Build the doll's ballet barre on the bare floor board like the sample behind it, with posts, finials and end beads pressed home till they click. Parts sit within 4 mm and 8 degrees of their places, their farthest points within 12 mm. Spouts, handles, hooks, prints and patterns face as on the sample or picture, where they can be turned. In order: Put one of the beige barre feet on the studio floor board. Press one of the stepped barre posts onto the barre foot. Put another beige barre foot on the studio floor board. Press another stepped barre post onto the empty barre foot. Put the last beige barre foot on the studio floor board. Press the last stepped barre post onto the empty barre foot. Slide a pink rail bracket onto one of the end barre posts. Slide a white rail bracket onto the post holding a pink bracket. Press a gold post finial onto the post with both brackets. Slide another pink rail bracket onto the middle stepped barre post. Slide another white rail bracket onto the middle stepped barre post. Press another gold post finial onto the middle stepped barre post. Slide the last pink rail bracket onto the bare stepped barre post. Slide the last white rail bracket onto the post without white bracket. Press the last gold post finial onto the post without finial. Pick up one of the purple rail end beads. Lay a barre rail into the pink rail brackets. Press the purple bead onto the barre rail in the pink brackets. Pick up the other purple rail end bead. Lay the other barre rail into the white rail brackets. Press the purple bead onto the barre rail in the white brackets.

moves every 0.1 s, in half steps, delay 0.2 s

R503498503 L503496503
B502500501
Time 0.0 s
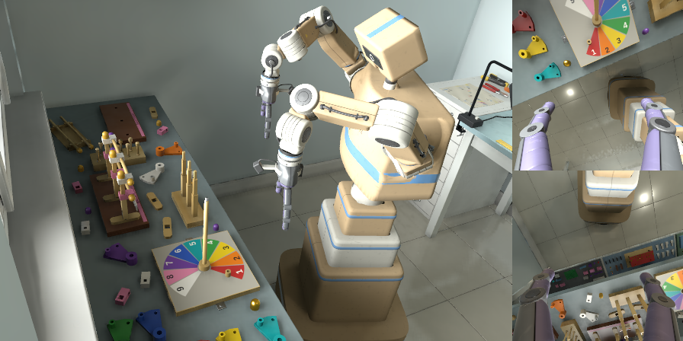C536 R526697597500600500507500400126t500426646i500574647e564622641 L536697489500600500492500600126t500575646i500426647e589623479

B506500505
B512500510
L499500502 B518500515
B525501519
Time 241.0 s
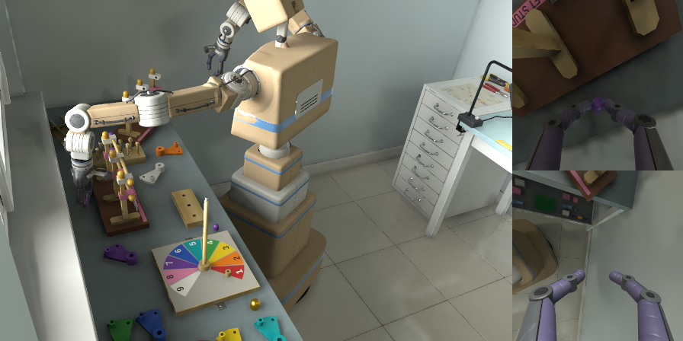C536 R472716736470593522453466581035t500473646i500525646e530627752 L386748544493600507493506400015t500515646i500484647e441667555

L480464559505544507500t500498499i500503499
L478464572503546505500t500499499
L478464580503544505500i500502499
L478462588502542504500
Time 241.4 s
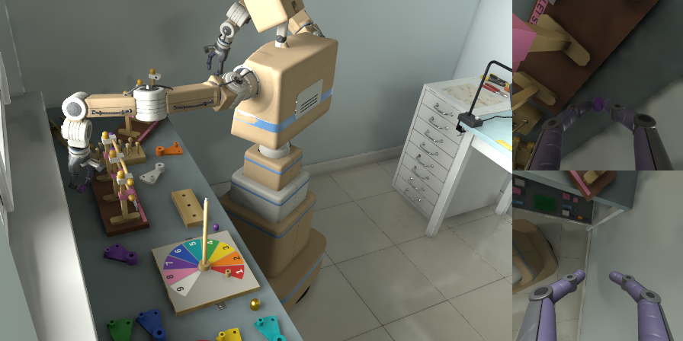C536 R472716736470593522453466581035t500473646i500525646e530627752 L381741557491599514457509410015t500516646i500484647e439663559

L480458592499540504500t500497499i500504498
L483454594497538507500t500495499i500507498
L488452594495538506500t500493498i500510497
L497452593493538505500i500511496
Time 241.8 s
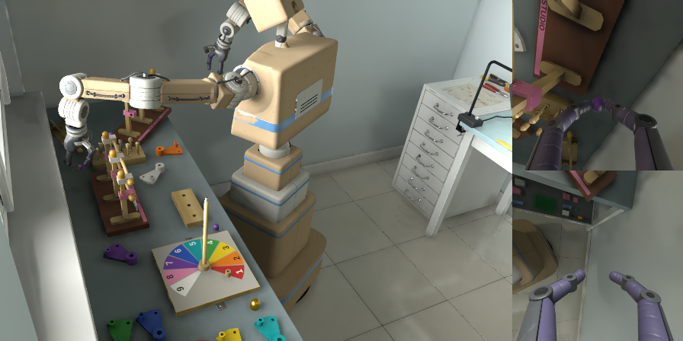C536 R472716736470593522453466581035t500473646i500525646e530627752 L376734574493599515434507425015t500516646i500484646e435659566

L506458590493538505500i500510497
L518462589493536505500t500496499i500507498
L530470589492534501500t500497499i500505498
L542480588493532499500i500504498
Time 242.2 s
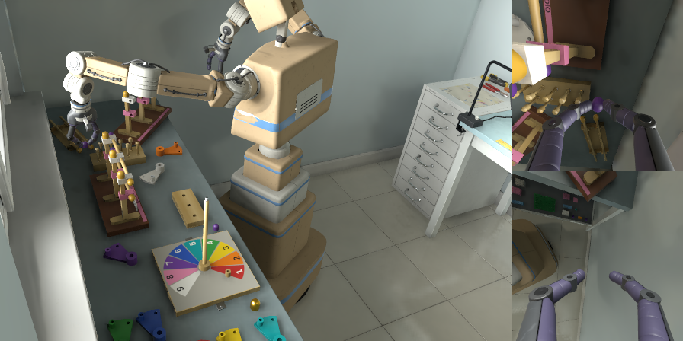C536 R472716736470593522453466581035t500473646i500525646e530627752 L375725593492599513416500446014t500515646i500485646e433653573

L553488587494530498500t500498499i500503499e500468526
L562496582493528497500i500503499e502470523
L572504577494526495500e499476527
L577514576495524493500i500504499e496486527
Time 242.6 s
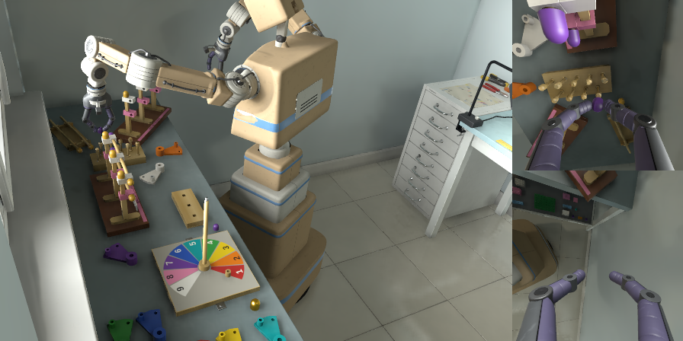C536 R472716736470593522453466581035t500473646i500525646e530627752 L386722614495600507405497470015t500516646i500484646e433646578

L582518577495522493500t500497499i500505498
L583522578498522493500i500506498
L583528575499520494500
L583532575499520494500t500496499
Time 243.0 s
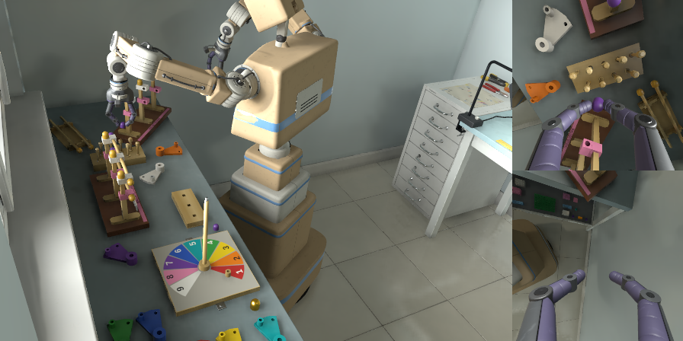C536 R472716736470593522453466581035t500473646i500525646e530627752 L401725628499600503401499485015t500516646i500484646e432644583

L577534576501518493500
L571536578501518493500e487508564
L562538576502516494500i500505499
L553538577504514495500t500497499i500504499
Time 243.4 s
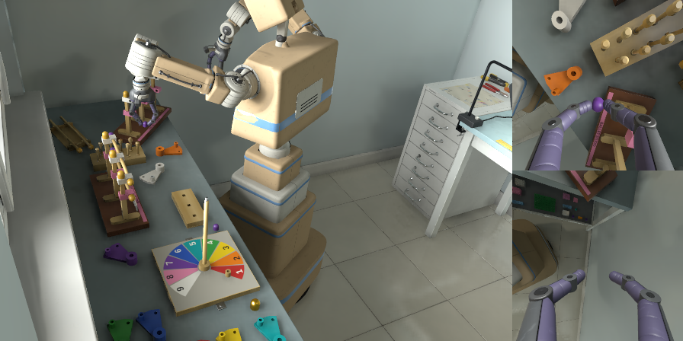C536 R472716736470593522453466581035t500473646i500525646e530627752 L419734646504600502400504502015t500516646i500485646e429646596

L543540577504514498500t500498499
L534538572504512498500i500503499
L528536570506510499500t500499499
L522534562506510499500t500499500i500502499
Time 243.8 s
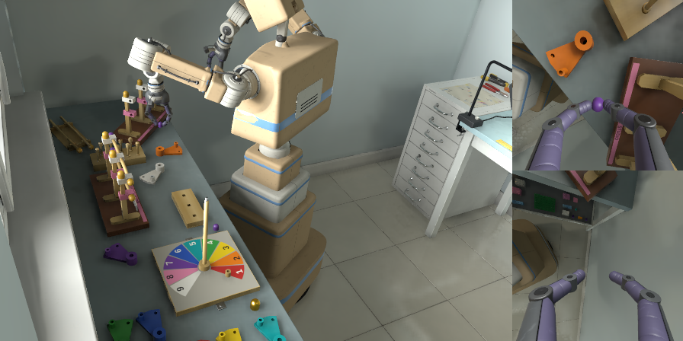C536 R472716736470593522453466581035t500473646i500525646e530627752 L428742661506600502401506511015t500516646i500484647e427649607

L517530552504508501500i500503499
L512522543504506501500t500497499i500505498
L507514529t500496499
Lt500497499i500504499
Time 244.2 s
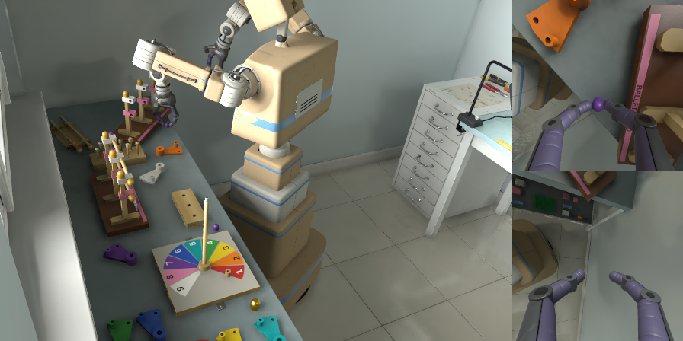C536 R472716736470593522453466581035t500473646i500525646e530627752 L432749673507600505402506518016t500516646i500484646e428654620

hold
Li500503499
hold
Lt500498499i500503499
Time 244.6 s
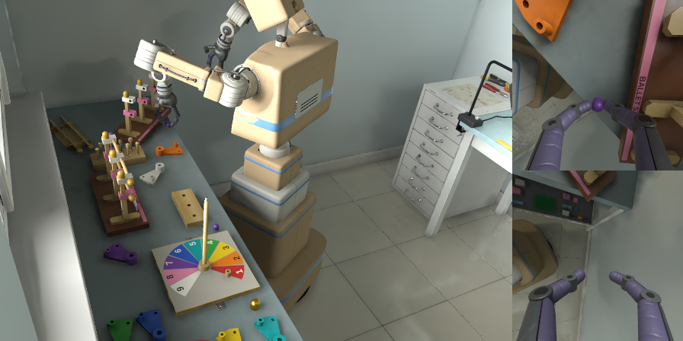C536 R472716736470593522453466581035t500473646i500525646e530627752 L432751676507600505402505518015t500516646i500484646e428656623

Li500502499
L498498499t500499500
Lt500498500i500503499
L501498498t500497499i500506498
hold
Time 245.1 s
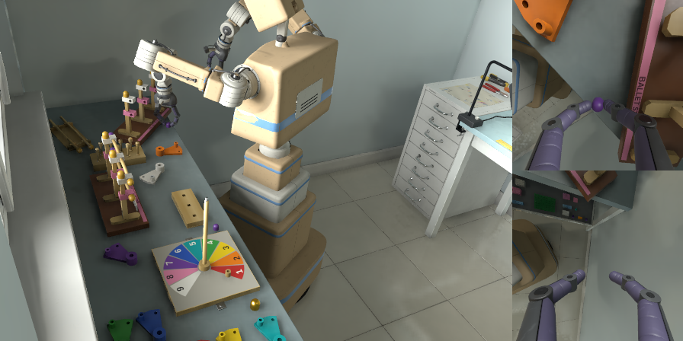C536 R472716736470593522453466581035t500473646i500525646e530627752 L432751676506600506402505518016t500516646i500484646e428656623

Li500504499
L501498498t500498499i500503499
L501508498
L503520500
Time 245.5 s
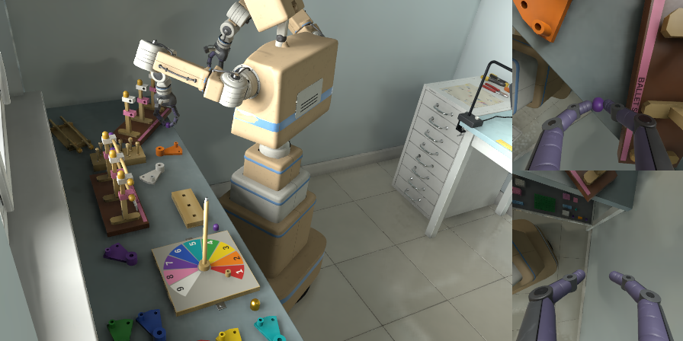C536 R472716736470593522453466581035t500473646i500525646e530627752 L432751676506600506402505518015t500516646i500484646e428656623

L503524500t500497499i500504499
L503520500i500505498
L503512500t500496499
Rt500502500i500498500
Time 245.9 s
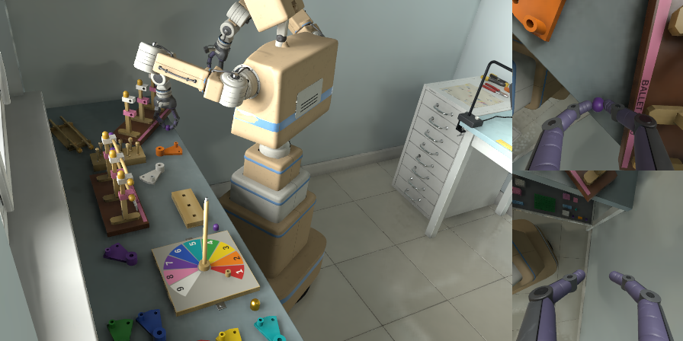C536 R472716736470593522453466581035t500473646i500525646e530627752 L432755676507600505402505518015t500516646i500484646e428659624

R496502489497498503500t500504500i500494499
R487508474492498506500t500501500i500498500 Lt500497499
R477518455484496510500t500505499i500492498 L501496498t500499500i500502500
R465528438479494514500t500500501i500501501 Lt500501500i500499500
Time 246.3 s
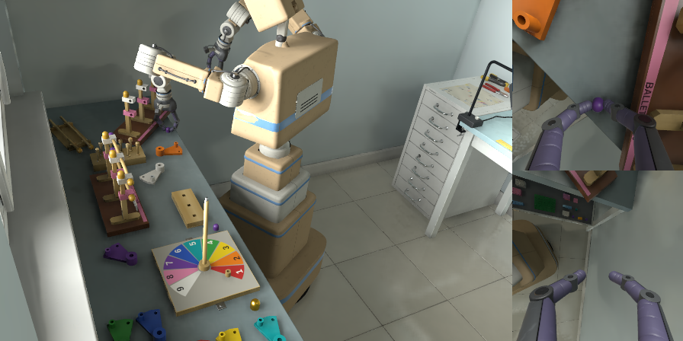C536 R471716735469593521453466581032t500475646i500524646e530627752 L432756676506600506402505518015t500516646i500484646e428660624

R458534427476492517500 Lt500503500i500497500
R455536422472492519500 Lt500505500i500495500
R454536421471492520500 L503496500t500507500i500493500
R452538420471492520500i500501500 Li500495500
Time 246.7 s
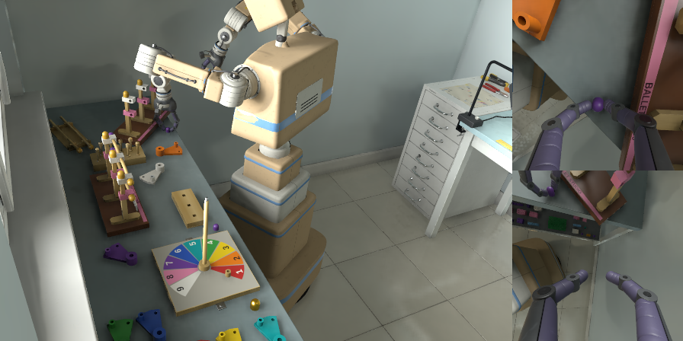C536 R464722722460592506452474584028t500477646i500521646e525634753 L432756675506600506402505518017t500517646i500483646e428660624

R452538417471490520500 L502486494
R453538418470490517500 L499474486
R454540421470492517500 L498460465
R454542421472492519500 L502450440
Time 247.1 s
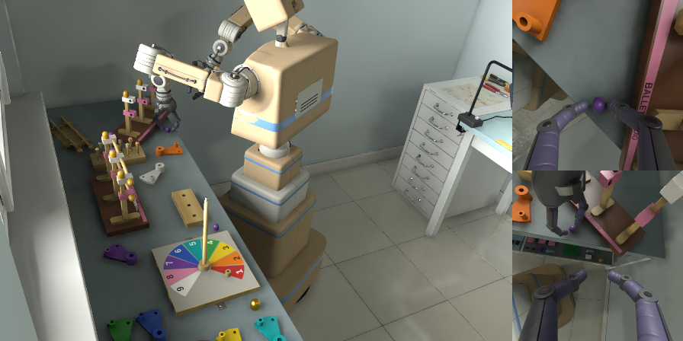C536 R452731704449585485450485585030t500476646i500523647e518647754 L432755675506600506402505518030t500524646i500477646e428659623

R454544424473492517500 L506454420
R457544432477492515500 L509466409
R468542451483494512500 L510476421
R479534472489496507500 L510482441
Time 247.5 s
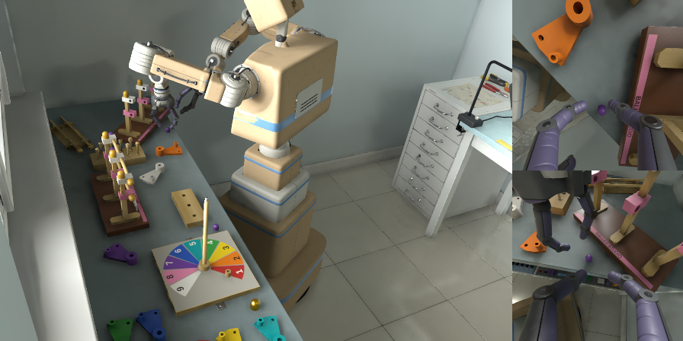C536 R440741685441572464446497584030t500476646i500523647e512668750 L431746661506600506402505518030t500524646i500477646e426653605

R490520490 L507490469
R500506497497500503500
hold
L503498500
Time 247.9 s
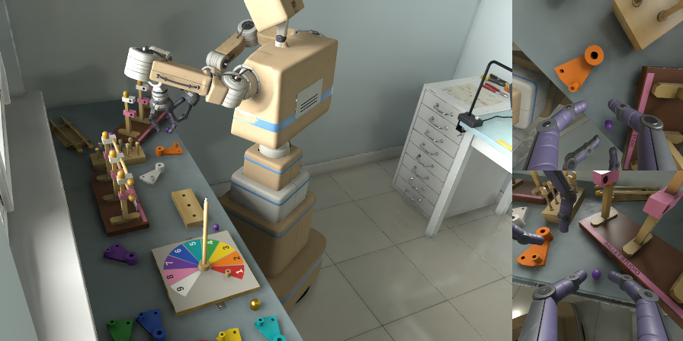C536 R436748679439567458444500583030t500476646i500523647e511675748 L433743651506600506402505518030t500524646i500477646e426652597

hold
hold
hold
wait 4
R497512497 L489494494500496503500t500498500i500501500
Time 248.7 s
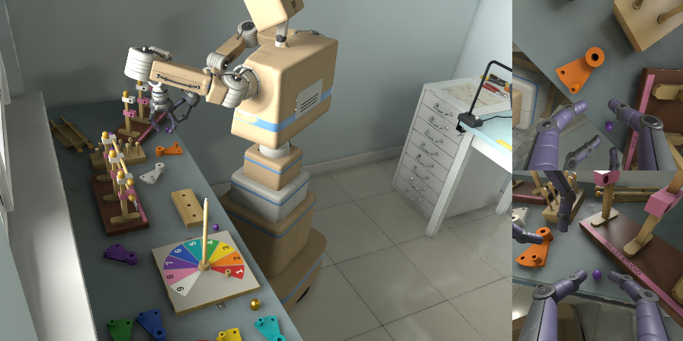C536 R436747679438567458444500583030t500476646i500523647e511675748 L433743650506600506402505518030t500524646i500477646e426652597

R492526494 L470494486502488507500t500491497i500512497
R489534491 L447492473503480513500t500496500i500504500e506494471
R489534494502500501500 L429490463503474515500t500490497i500513496
R492526494 L420488458505470517500t500502501i500498501
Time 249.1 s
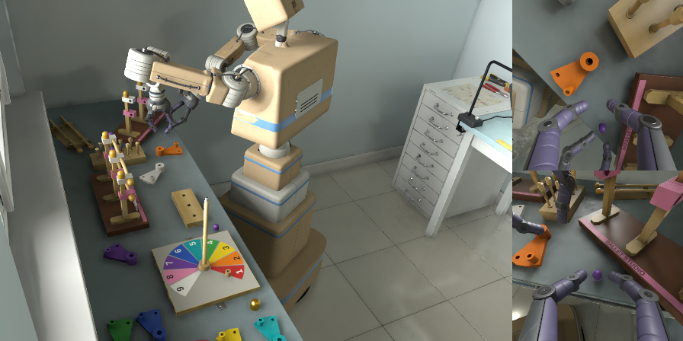C536 R434753678439567458444500583030t500476646i500523647e510679745 L426743647501600507401501510018t500518645i500484645e427652593

R495516496t500506500i500495500 L418488459505468517500t500502501
L415490465506468518500
R502500501t500506500i500495500 L414490469506468518500
Rt500502499i500498499 L414492476508468519500i500498501
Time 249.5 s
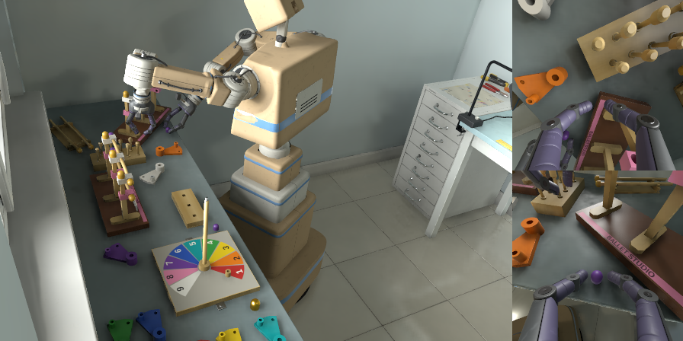C536 R432757677438567458444500583023t500480647i500520647e509682743 L407741639488599510401489487020t500519646i500483646e429653584

Rt500507498i500490497 L412492485509468518500
Rt500501500i500499500 L410494496512468517500
Rt500507498i500491497 L410494506513468519500e492504522
Rt500512495i500483493 L408496518513468519500e488508537
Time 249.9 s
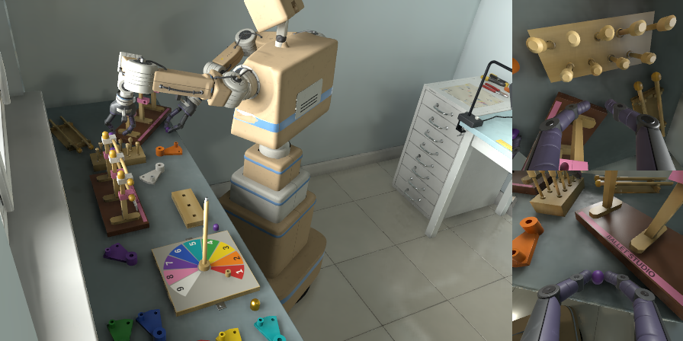C536 R432757677438567458444500583015t500484646i500516646e509682743 L390740635476596512408481467022t500519646i500481647e429655582

R503496500t500514494i500480491 L409498526513470519500e485516547
R503486500t500511496i500484494 L411506530513474516500
R506472499t500510497i500486495 L419510532514478514500
R516460505t500509497i500487495 L440514529510486510500
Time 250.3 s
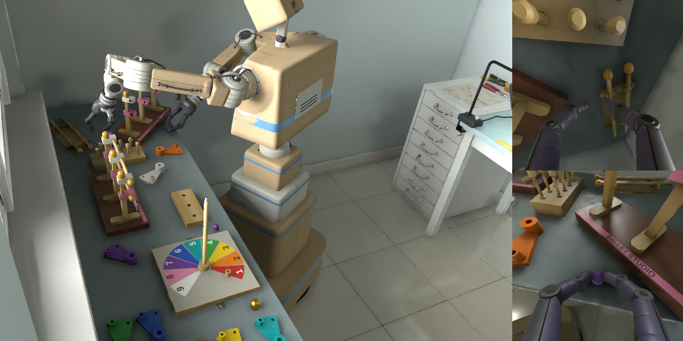C536 R432757677438567458444500583013t500486645i500515646e509682743 L369741639462592513421475445022t500519646i500481647e427657588

R531456510t500508497i500488496 L465514521505494507500
R553462517t500506498i500490497 L486508514502498504500
R574472524t500505498i500492497
R581482527t500504499i500493498e526476550
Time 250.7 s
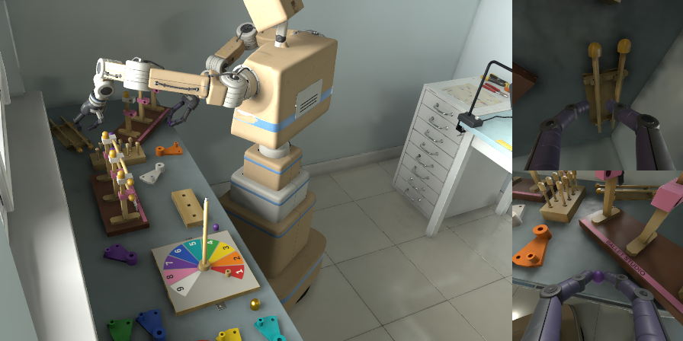C536 R437749679438567458444500583013t500486646i500516646e510677747 L357744644456589515427474436022t500519646i500481647e425662597

R579488526t500503499i500495499
R562494519t500502499i500496499
R538496513t500502499i500497499
R521498506t500501499i500497499
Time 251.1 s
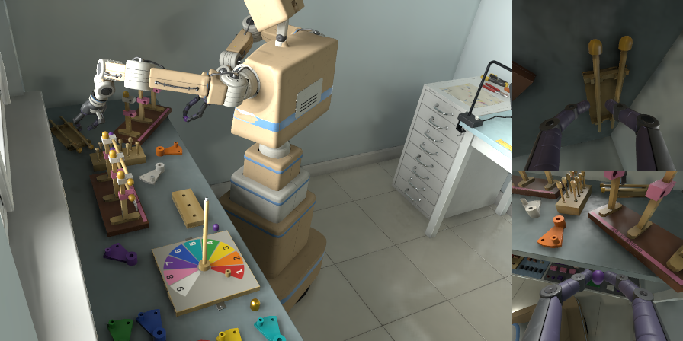C536 R453746684438567459444499583015t500485646i500516646e516671758 L357744645455588515428474436022t500519646i500481647e425662598

R509498502i500498499
hold
Rt500503499i500496498
Rt500505498i500492497
Rt500507498i500490497
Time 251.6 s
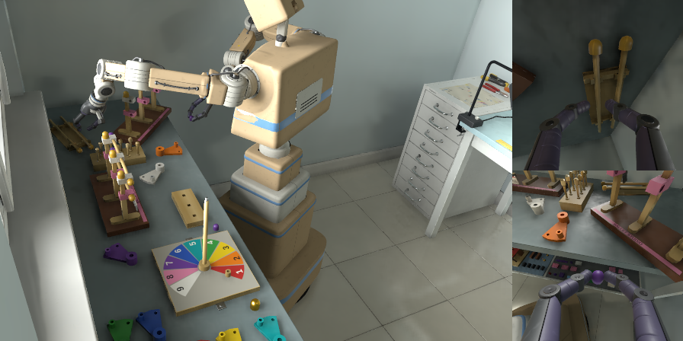C536 R456746685438567458444500583016t500484646i500517646e518671761 L357744645455588515428474436022t500519646i500481647e425662598

Rt500508497i500489496 L499502502
Rt500508497i500488496 L489510507
Ri500489496 L483520512
Rt500506498i500490497 L477528515
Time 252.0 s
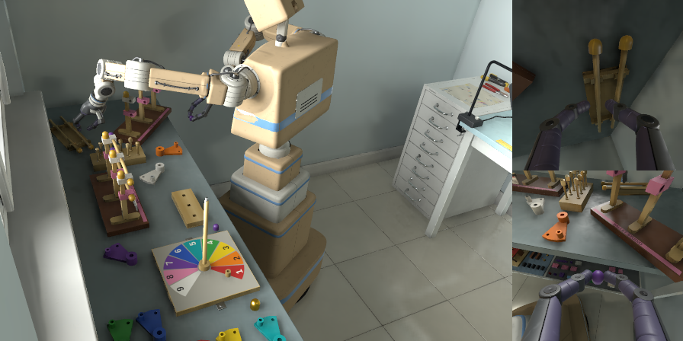C536 R456746685438567458444500583014t500485646i500516646e518671761 L356745645455588515428474436022t500519646i500481647e424663599

Ri500491497 L475528515
Rt500505498i500492497 L477524515
L484516513t500495500i500505500
Rt500504499i500493498 L491510508
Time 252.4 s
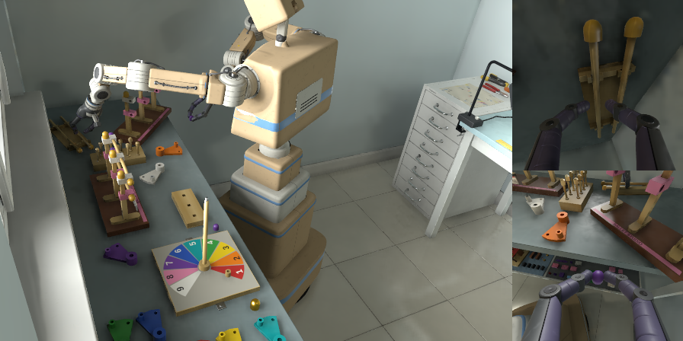C536 R456746685438567458444500583014t500485646i500516646e518671761 L350752648456588515427474436022t500519646i500481647e424670609

L496506505t500495500i500505500
Lt500495500i500505500
Ri500494498 Lt500496499i500506498
Rt500504499i500495499 Lt500488495i500518492
